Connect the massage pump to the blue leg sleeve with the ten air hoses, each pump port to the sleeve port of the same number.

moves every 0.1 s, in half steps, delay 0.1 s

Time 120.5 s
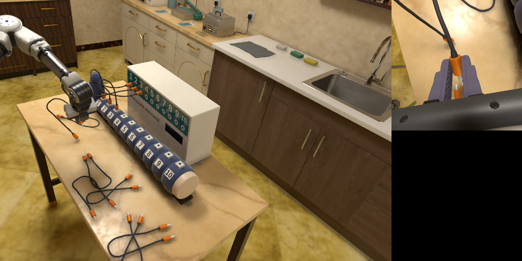C537 R404690493479590537580494560014e340611513

R531580519471486481500e470572517
R533578517471486481500e474570512
R530574517474488484500
R526570516479490488500
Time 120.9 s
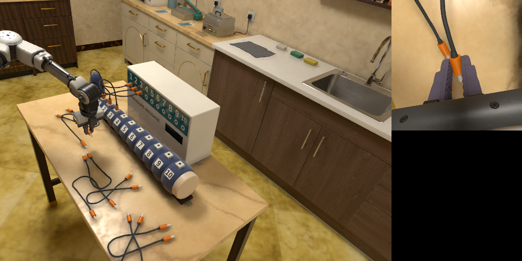C537 R411706497489598515573497569014e334626516

R518560513487494494500
R512550507494496498500
R509538505
R506528505501500498515
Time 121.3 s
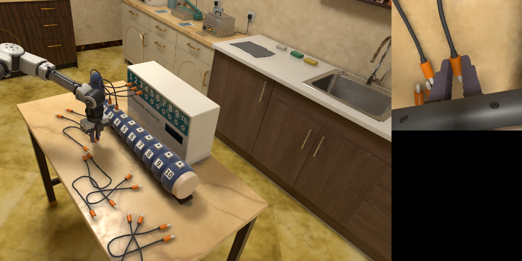C537 R414717499492600506570501572014e334634517

hold
R500504500
hold
hold
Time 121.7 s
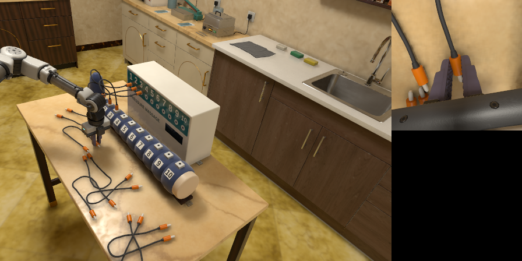C537 R415721500493600507570500572014e335637517

hold
R500498500
R503486500497500497500e494490500
R503474500491500492500e476490501
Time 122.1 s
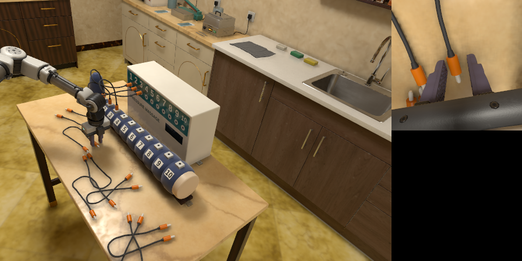C537 R415721500493600507570500572029e335637517

R496468502478500479500
R488470508464500465500
R484478513455500454500
R483486514452500452500
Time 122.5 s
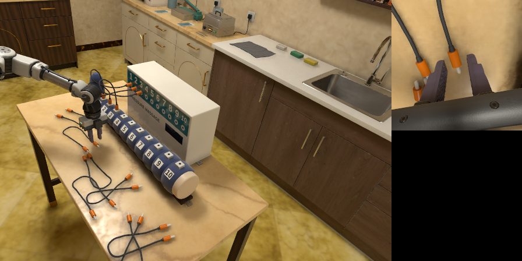C537 R414715501507599492570500572029e322639515

R484492513458498457500e401582456
R488494511467498464500e436566461
R495496506481500479500
hold
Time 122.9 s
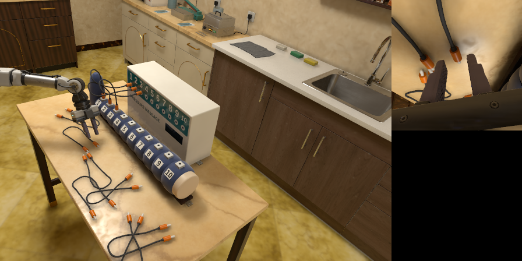C537 R411712504538585463569500572029e300656506

hold
hold
hold
R505516491497496497494
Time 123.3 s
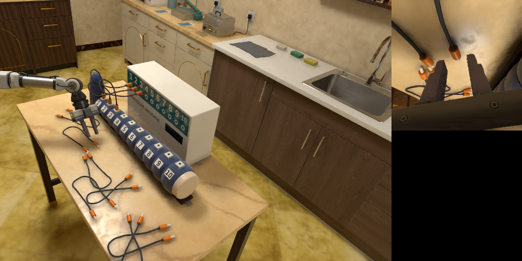C537 R411712504540584462569500572029e300657506

R510530482494492495500
R507526485
R504512493
R504510495500498500500
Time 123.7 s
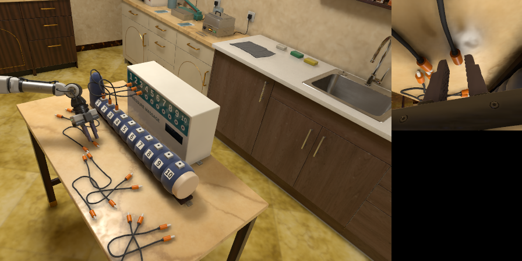C537 R412716502543582461567500574023e299661504

R509518492
R512522489
R512522489
hold
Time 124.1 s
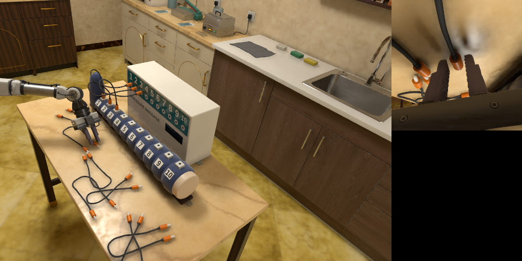C537 R414720500543582462566500575023e300663504

R501504498
hold
R500502500500500500477
hold
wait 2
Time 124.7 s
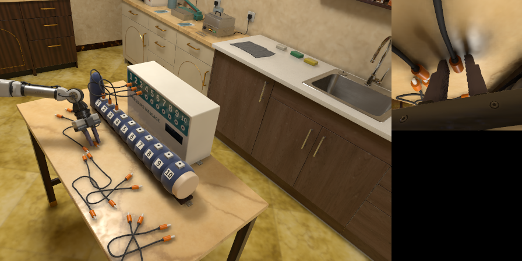C537 R415720500543582462566500575023e301664504

hold
hold
hold
hold
R501484498e500486506
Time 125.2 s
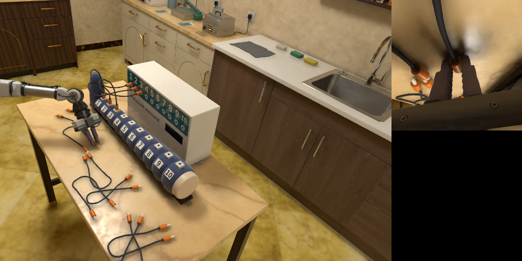C537 R415720500544582462566500575013e301664504

R500462500503500503500e501468511
R500436503518502507500e506438521
R500422506532506514500e520410530
R502418507547510524500e542380538
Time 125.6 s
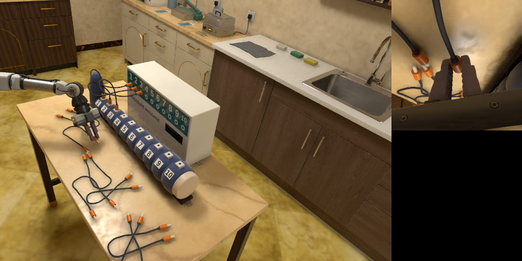C537 R415711500540586468567496574013e301657506

R502424507558512531500e566364537
R502430507561514536500e586358528
R501436508563514540500
R502440510562514544500
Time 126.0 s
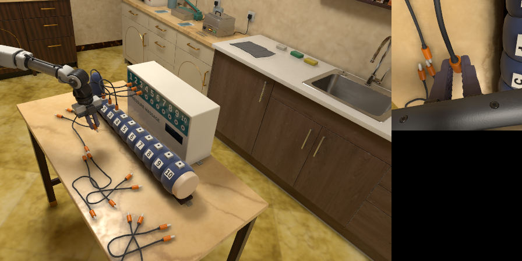C537 R415696501517598504576484563013e313630514

R505438510561514546500
R510442513557514548500e641404478
R516446519554512551500e645422468
R528456529550510550500e643452461
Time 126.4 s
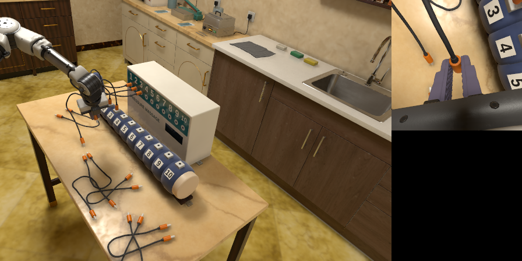C537 R416684503488589545586487549013e340608512

R543468539544508545500e630482461
R554492548528504532500e600508472
R557514551514502517500e571524484
R549522547
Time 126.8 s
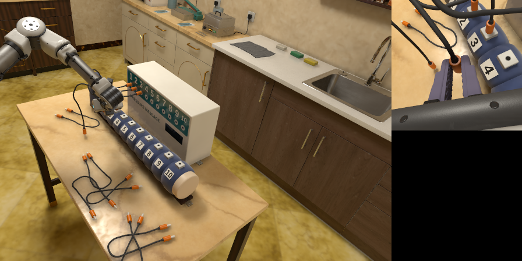C537 R426680511468568566590500543013e366602505

R538520535502502501500
R520512520
R508506506
hold
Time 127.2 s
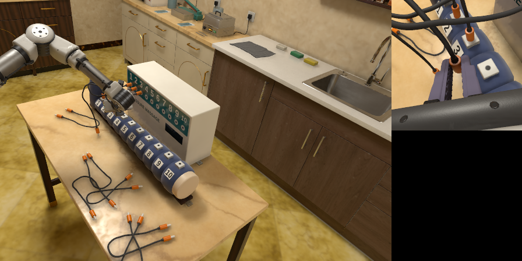C537 R432683517468566568591501542013e373607504

hold
hold
hold
hold
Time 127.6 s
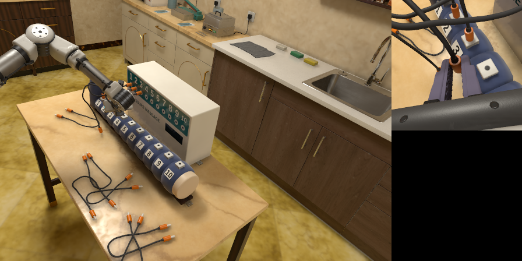C537 R433683517468566568591501542013e373607504

R521500510507500504500
R541502516515500507500
R551504517518500507500
R547506516516500506500
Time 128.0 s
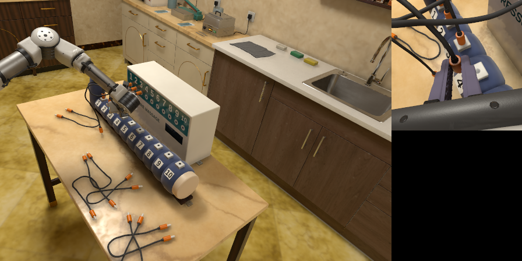C537 R439684520465560572590501543013e381610501

R529510512510500503500
R512516505e518510491
R503518503502500501500
R502516501
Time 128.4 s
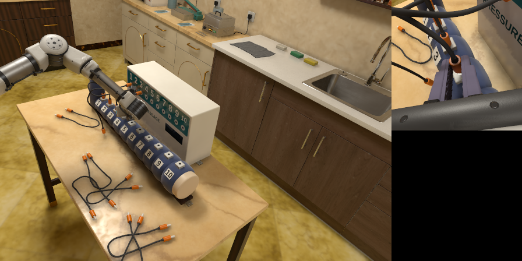C537 R443686522464556575590500543013e386613499

R500518500500500500500
R498518499
R500526500497502497500
R503526500
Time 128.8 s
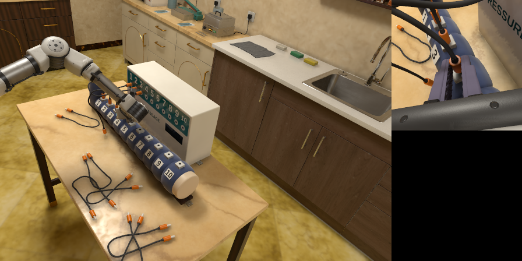C537 R443689522464555575590500543014e387615499

R503526500
R503532500494502498500
R503540500
R503540500
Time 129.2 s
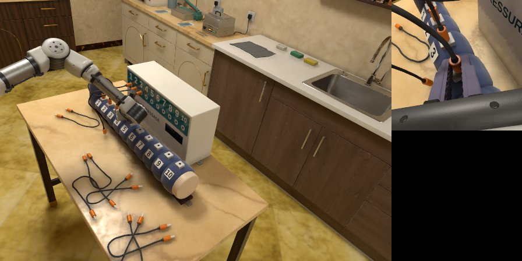C537 R443691522464555576590500543014e387617499

R503536500
R503534500
R503524500
R504514498493502499500
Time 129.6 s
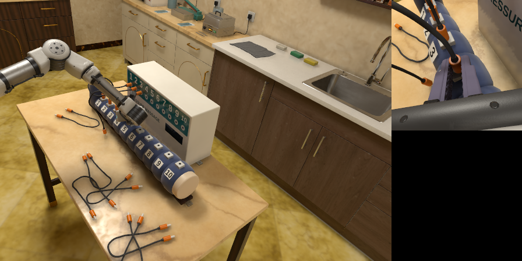C537 R443691522464554576590499543014e388618499

R503506497e497492500
R503500497
R503498497498500499500
hold
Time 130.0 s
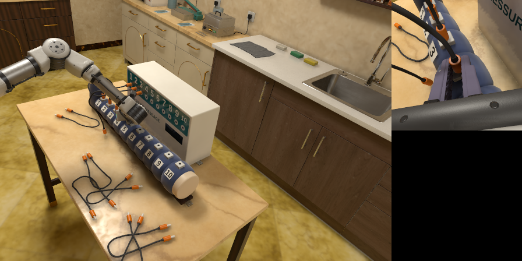C537 R443691522464555575590500543014e387616499

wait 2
R504496498498502499516
hold
R503496497500500500500
hold
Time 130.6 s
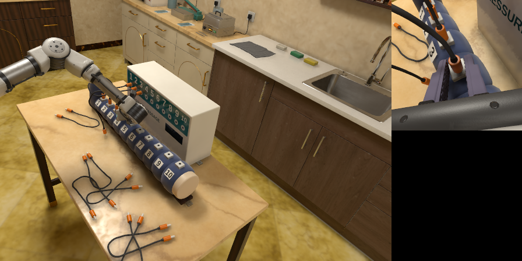C537 R443691522465556575590500543029e387616499

R503502497
R506498487
R506496471498504499500
R486502454498516496500
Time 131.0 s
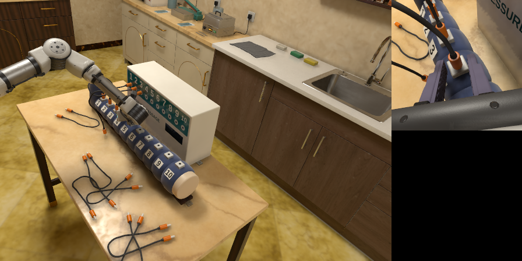C537 R444690520464555575590500543030e388616498

R456512447497532495500e459468518
R422526456498546493500e426458532
R401538469498554493500e409460536
R398554482498558493500e396496546
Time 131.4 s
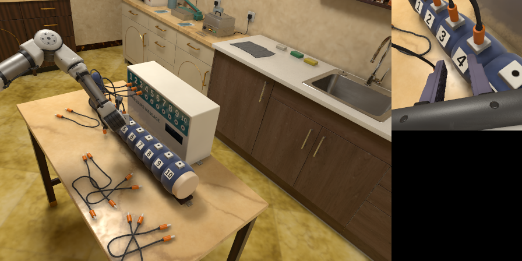C537 R433694510487557581598497518030e380610502

R410566489499558492500e388532552
R439572501501550493500e404552545
R470564511502538494500e429554532
R491540511503522497500e459538518
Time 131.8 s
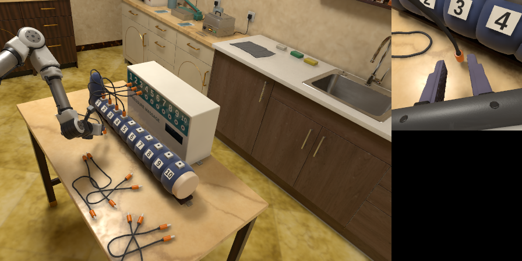C537 R417707509521556580598491480030e358614511

hold
hold
R501500498500500500500
R503502503
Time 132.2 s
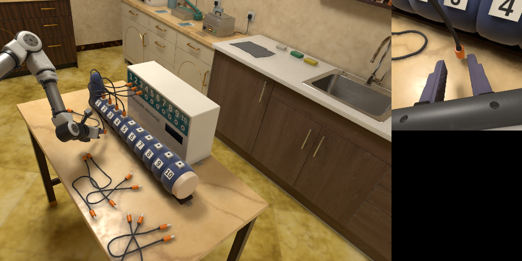C537 R416710510527555579596490474030e353619514

R510510516499500504500
R516520527496500507500e490516505
R517522530496500507500e479530509
R512520526e484528507
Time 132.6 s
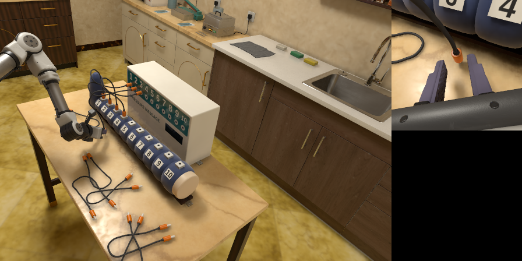C537 R419713515525558578596494474030e351622514

R509516523e490512505
R504514519e499504502
R502508513e500506500
R503504503500502500500
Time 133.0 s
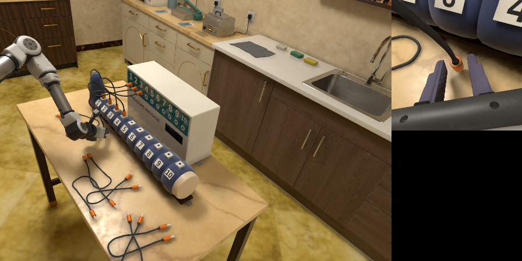C537 R420716519525558578596494474030e351624515

hold
R500500500500500500470
hold
R500500500
hold
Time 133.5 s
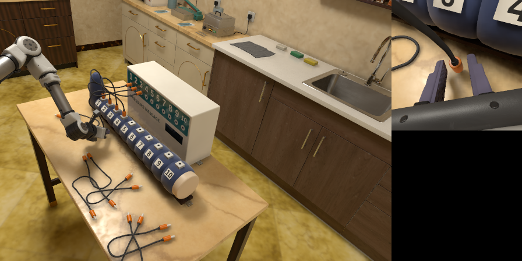C537 R420716519525558578596494474030e351625515

hold
hold
hold
hold
R498480496498498496500
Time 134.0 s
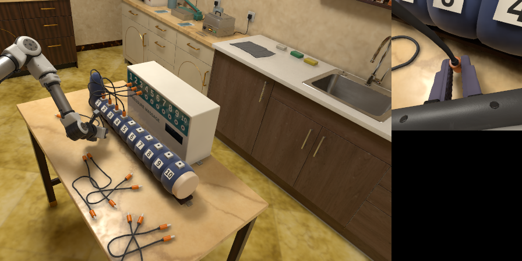C537 R420716519525558578596494474013e351624515

R495458490495492488500
R496438483486484473500
R497428482479474459500
R501430480474468447500
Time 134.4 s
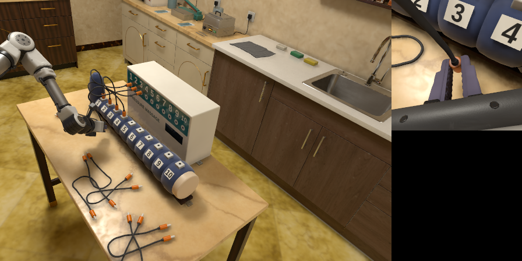C537 R420707516527560576596479482013e345621515

R504438480469462440500
R505446481468458439500
R507450482465458439500e440548499
R507454480465458439500e446552499
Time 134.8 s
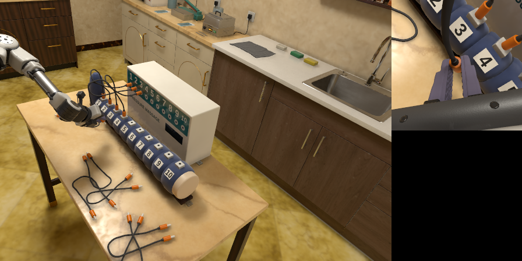C537 R421692511533565569575438522013e327628516

R507454480464456441500e457560498
R507454480461456444500e465562494
R507454482461454447500
R509452484460454448500
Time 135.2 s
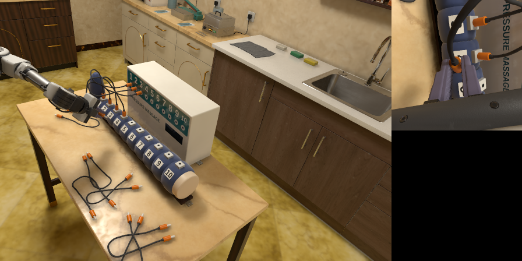C537 R422682507539568562533427560014e320641515

R510452485459454447500
R515452489457452448500
R519452493458452451500e522560492
R527452499455452454500e534548494
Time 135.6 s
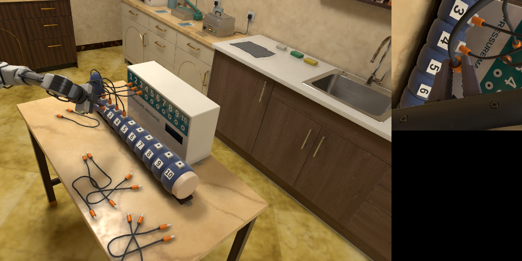C537 R424673505545571555489443582014e319652513

R535450508454452456500e544542495
R552450528458454460500e557532498
R567458548462458465500e562520500
R579480561469468474500e560512501
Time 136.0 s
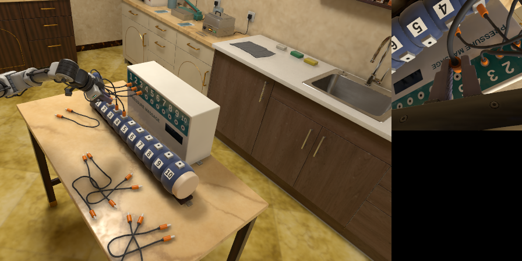C537 R433663509549573547449480584014e328661513

R581504566477476481500e551510499
R572530561489486488500e539518494
R558550549e526524491
R544554537501500498500e515522492
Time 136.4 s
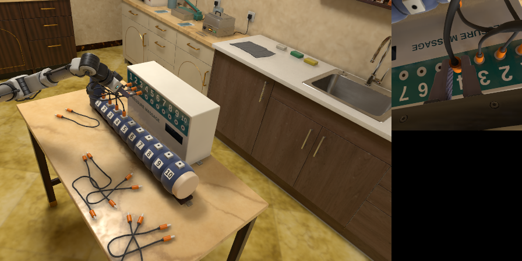C537 R450666523551574544435500576014e341665512

R532544527
R517526517
hold
hold
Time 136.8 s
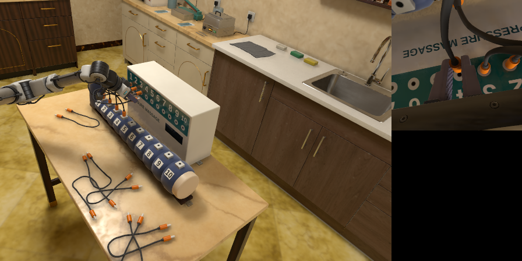C537 R454672527551574544435500576014e342667511

hold
hold
R513500506
R524500512499500502500
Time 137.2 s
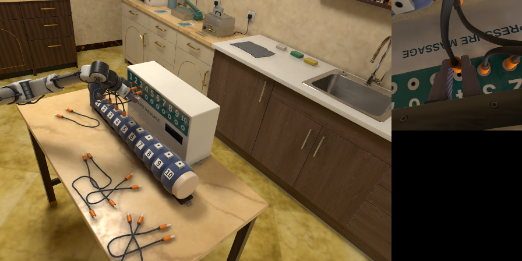C537 R454672527551574544435500576014e342667511

R525500513
R521500512
R515502510
R511502509
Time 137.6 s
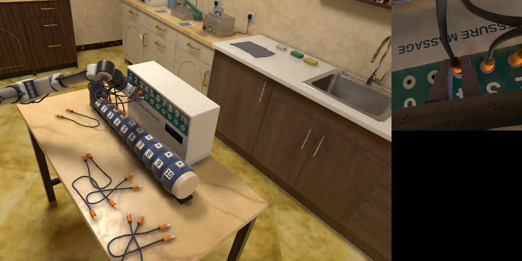C537 R459672530551574543435500576014e346666511

R511500509
R512500510
R514500512
R514500512
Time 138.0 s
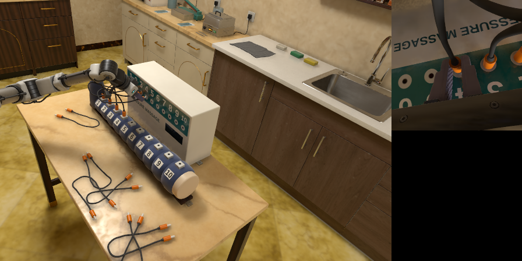C537 R462672532551574543435500576014e349665511

R515500513501500498500
R519502518
R519502518503500497500e506492502
R522502521504500495500
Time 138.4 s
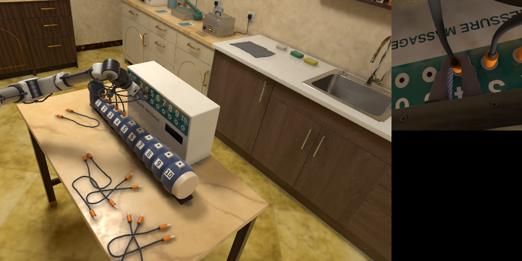C537 R463672533550575543436500576014e350665511

R528502526
R531502529
R531502529
R523502522
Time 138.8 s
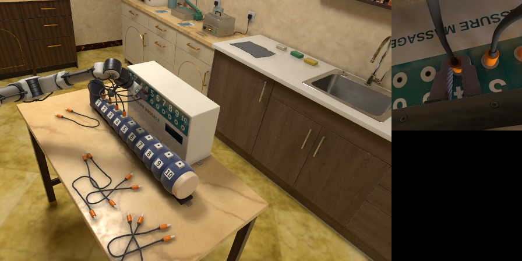C537 R464672534550576542436499577014e351663511

R517502517
R509500511
R503500505503500497500
R499500502
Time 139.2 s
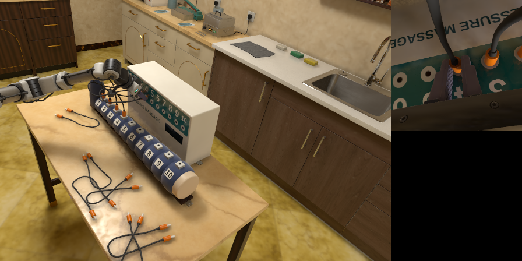C537 R464672534551575543436500577014e351664511

R500500500
hold
hold
R498500499
R497500497498498499516
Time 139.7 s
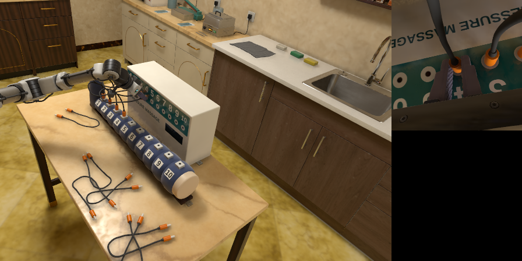C537 R464673534551574543436499577014e351664511

hold
hold
hold
hold
hold
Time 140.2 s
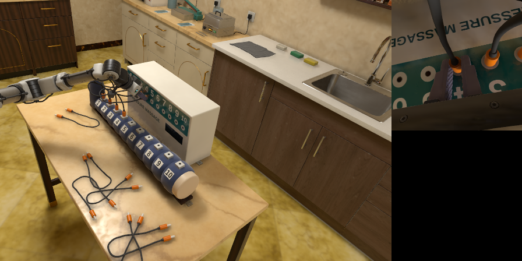C537 R464673534551574543435500576014e350664511

hold
hold
R497496500497500503500
R493476496490500512500
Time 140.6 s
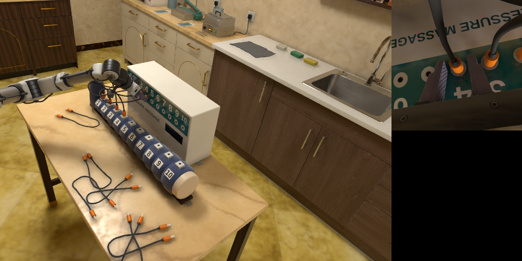C537 R464673533551574543435500576030e350664511

R488450493481500526500e537430513
R482424485468500538500
R474408478460500547500e570370504
R469400474457500550500
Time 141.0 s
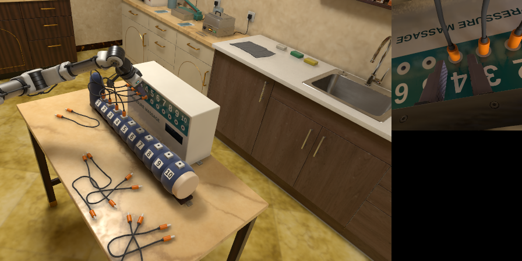C537 R461664532538587532435500576030e357652513

R465398473459496549500e559344479
R446416465463488544500e525356479
R419434463473476538500e483386489
R399472459487466525500e432420506
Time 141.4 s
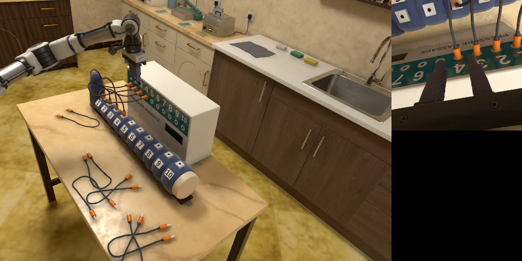C537 R453644525504600505433499574030e369622510

R386502459499460517500e386424511
R376520455505458512500e370438508
R375522452507456511500e380460503
R378524452508456509500e388480500
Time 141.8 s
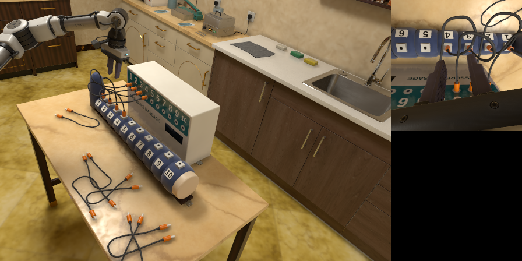C537 R430641516489599500417491554030e349606511

R380524456509456511500e392486495
R381532465512452510500e397488489
R382542479515446510500e402490483
R389556498518442513500e412492481
